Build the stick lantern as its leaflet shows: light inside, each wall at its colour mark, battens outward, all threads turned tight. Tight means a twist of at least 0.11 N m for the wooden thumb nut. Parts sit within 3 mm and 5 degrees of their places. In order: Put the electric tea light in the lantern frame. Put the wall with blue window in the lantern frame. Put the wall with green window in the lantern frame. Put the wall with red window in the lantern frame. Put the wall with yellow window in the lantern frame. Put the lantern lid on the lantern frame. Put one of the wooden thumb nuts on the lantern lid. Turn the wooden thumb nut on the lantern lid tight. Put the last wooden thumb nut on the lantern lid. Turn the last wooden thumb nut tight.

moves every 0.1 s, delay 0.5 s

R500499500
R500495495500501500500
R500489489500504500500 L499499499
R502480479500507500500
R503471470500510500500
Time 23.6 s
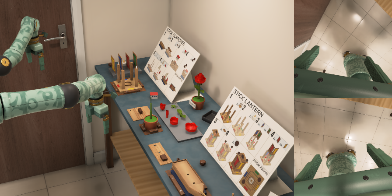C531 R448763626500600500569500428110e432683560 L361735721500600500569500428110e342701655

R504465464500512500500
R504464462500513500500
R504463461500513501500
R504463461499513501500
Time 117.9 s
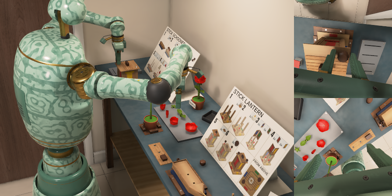C531 R537730630500600500490500401110e513679562 L462751766499600499451500587034e392686782

L499500500500449500500
L499500500500452499500
L499499500500469500500
hold
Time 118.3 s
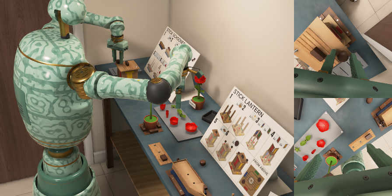C531 R537730630500600500490500401110e513679562 L462751766499600500407499538034e392688782

hold
L500500500500500500466
hold
hold
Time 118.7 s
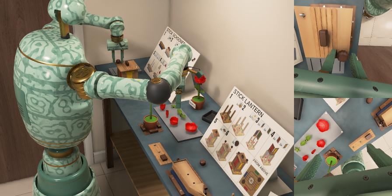C531 R537730630500600500490500401110e513679562 L461751766499600500403499475034e392690782

hold
hold
hold
hold
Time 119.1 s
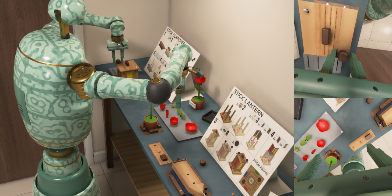C531 R537730630500600500490500401110e513679562 L462751766499600500404499473023e392690782

hold
L499500499
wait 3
L499500500500523500500
L499500500500546500500
L499500499500555500500
L499500499500555500500e499493500
L499500499500555500500
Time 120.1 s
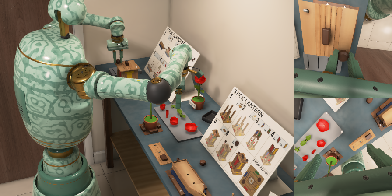C531 R537730630500600500490500401110e513679562 L462751766498600500404498474023e392690782

L499500500500555500500
L499500500499556500500
L499500500499556500500
L500500500500555500500e503493499
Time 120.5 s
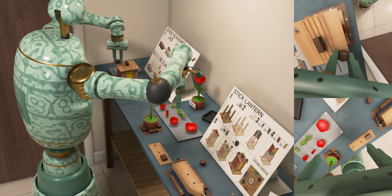C531 R537730630500600500490500401110e513679562 L462751766499600500407499536023e392688782

L500500500500555500500
L499500500500556500500
L499500500500556500500
L499500500500556500500
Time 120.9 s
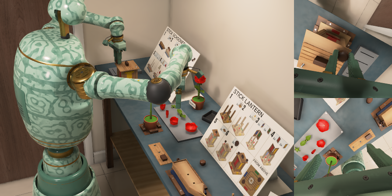C531 R537730630500600500490500401110e513679562 L461751765499600499462500593023e392686782

L500500500500555500500
L500500500500555501500e503492499
L500500500500555501500
L500500500500556501500
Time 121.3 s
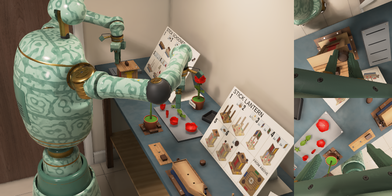C531 R537730630500600500490500401110e513679562 L461751765499600499542501591023e392683782

L499500501499556500500
L500500501499556500500
L500500500500555501500
L500500500501555501500
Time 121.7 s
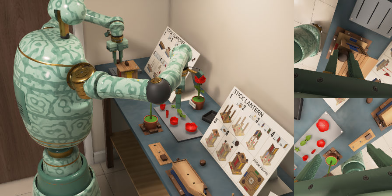C531 R537730630500600500490500401110e513679562 L461751765498600500595502532023e393681782

L500500500500552500511e502493499
L500500500500533500500
hold
hold
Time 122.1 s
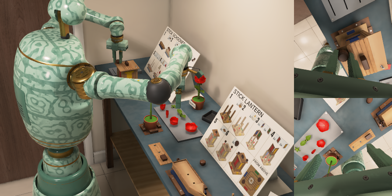C531 R537730630500600500490500401110e513679562 L461751765498600499583501444023e394679781

L499500500500496500500
L499500500500479500500
L499499500500460500500
L500499500500450500500
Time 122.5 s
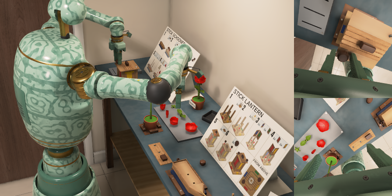C531 R537730630500600500490500401110e513679562 L461751765498600500546501411034e394677781

L500500500500449500500
L499500500500448500500
L499499500500448500500
L500500499501449500500e501501500
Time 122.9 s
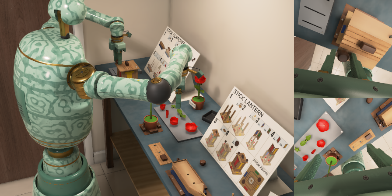C531 R537730630500600500490500401110e513679562 L461751766498600500570501429034e394678781

L500500499501449500500
L500500500500449500500
L499500500500448499500
L500499500500448499500
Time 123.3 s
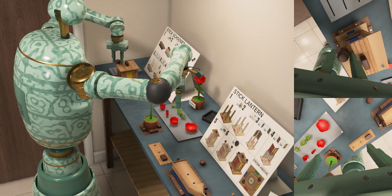C531 R537730630500600500490500401110e513679562 L461751766498600499599502487034e393681782

L500499500500449500500
L499500500500449500500
L500500500501449500500
L499500500500448500500
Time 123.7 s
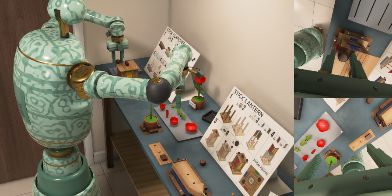C531 R537730630500600500490500401110e513678562 L461752766498600499581502559034e393682782

L500499500500448500500e498502501
L500499499500449500500
L500499499501449500500
L500499500501449500500
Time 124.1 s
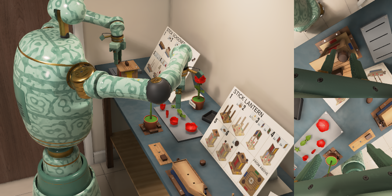C531 R537730630500600500490500401110e513678562 L461752766499600499518501598034e392685782

L499500500500448500500
L499500500500448500500
L499500500500449500500
L500500500500449500500e499502500
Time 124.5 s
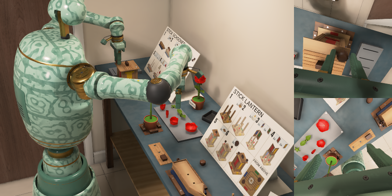C531 R537730630500600500490500401110e513679562 L462751766499600499437500578034e392686782

L500500500500452500500
L499500499500470500500
L499500499500489500500
hold
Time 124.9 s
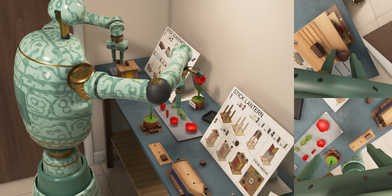C531 R537730630500600500490500401110e513679562 L461751766499600499402499522034e392689782

L500499500500500500466
hold
hold
hold
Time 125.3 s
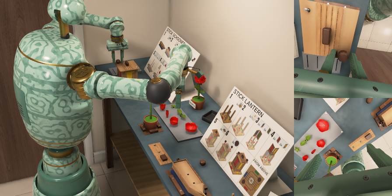C531 R537730630500600500490500401110e513679562 L461752766499600500405499468034e392690782

hold
hold
L500499500501521500500
L500499500501543500500
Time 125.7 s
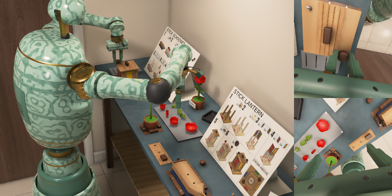C531 R537730630500600500490500401110e513679562 L461751766499600499405499467024e392690782

L500499500500552500500
L499499500500552500500
L499500500500552500500
L500499500500552500500
L500499500500552500500
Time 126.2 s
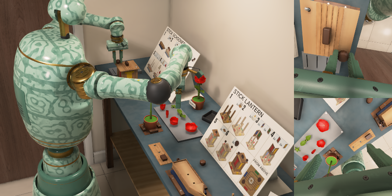C531 R537730630500600500490500401110e513679562 L461751766499600500401499488024e392689782

L500499500500552500500e499493500
L499499500500552500500
L499499500500552500500
L499499500500551500500
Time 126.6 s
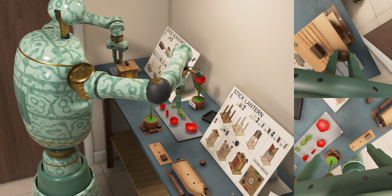C531 R537730630500600500490500401110e513679562 L461752766499600500420499560024e392687782

L500499500500551500500
L500499499500552500500e502492499
L499499499500553500500
L499499500500552500500
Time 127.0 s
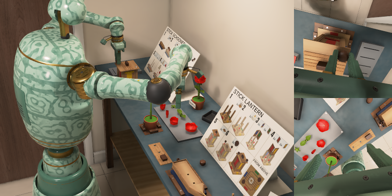C531 R537730630500600500490500401110e513679562 L461752766499600499484501599024e392685782

L499499500500552500500
L500499500500552500500
L500499500500552500500
L500499500500552500500
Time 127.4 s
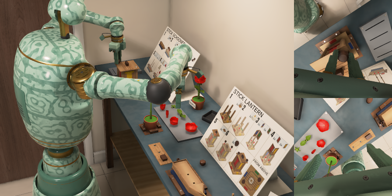C531 R537730630500600500490500401110e513679562 L461752765499600499565501576024e393682782

L499499500500552500500
L499499500500551500500e501492499
L500499500500552500500
L500499500500552500500
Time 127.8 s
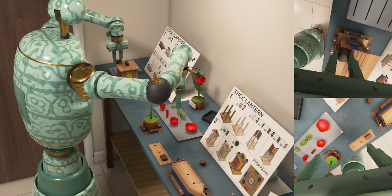C531 R537730630500600500490500401110e513679562 L461752765499600499598502520024e393681782

L500499500500548500510
L499499500500531500500
hold
hold
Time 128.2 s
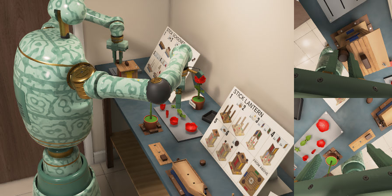C531 R537730630500600500490500401110e513679562 L461752765498600499584501447024e394678781

L500500500500496500500
L500500500500477500500
L500500500500457500500
L499500500500446500500
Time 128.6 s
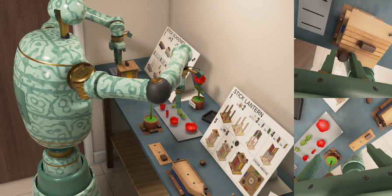C531 R537730630500600500490500401110e513679562 L461751766498600499543500410034e394677781

L499500499501444500500
L500499499501444500500
L500499500500445500500e500501500
L500499500500445499500
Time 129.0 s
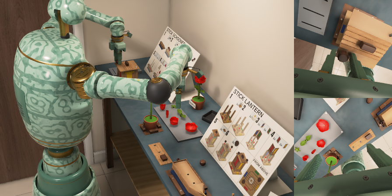C531 R537730630500600500490500401110e513679562 L461752766498600499562500421034e394678781

L499500500500445500500
L499501500500444500500
L500499500500444500500
L500499499500445500500
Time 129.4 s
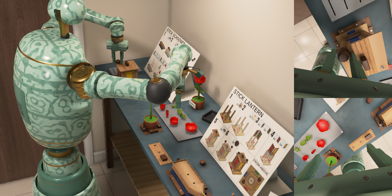C531 R537730630500600500490500401110e513678562 L462751765498600499600502491034e393680781

L499500499500445500500
L499500500500445500500
L500500500501445500500
L500499500501445500500e501501500
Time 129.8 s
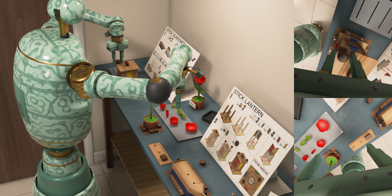C531 R537730630500600500490500401110e513678562 L461752766498600499574502567034e393683782

L500499500500445499500
L500499500500444499500
L499500500500444500500
L499500500500445500500
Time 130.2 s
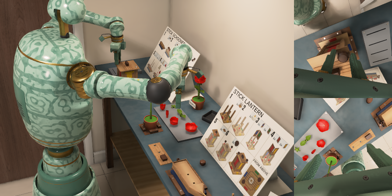C531 R537730630500600500490500401110e513678562 L461752766499600499503501600034e392685782

L500500499500445500500
L499500499500444500500
L499499500500448500500
L499499500500468500500
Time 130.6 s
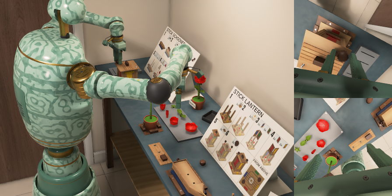C531 R537730630500600500490500401110e513678562 L462752766500600499429500570034e392687782

L500500500500488500500
hold
L500499500500500500466
hold
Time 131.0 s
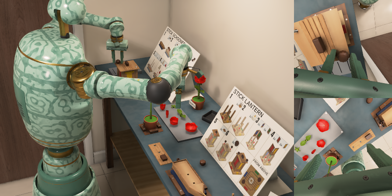C531 R537730630500600500490500401110e513678562 L461752765499600500400499496034e391690782

hold
hold
hold
hold
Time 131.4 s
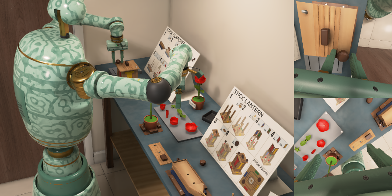C531 R537730630500600500490500401110e513678562 L461752766499600500403499477034e392690782

L500500499500523500500e501494500
L500500499500546501500
L499500500500555501500
L499500500500555500500
L499500500501555500500
L499500500501555500500
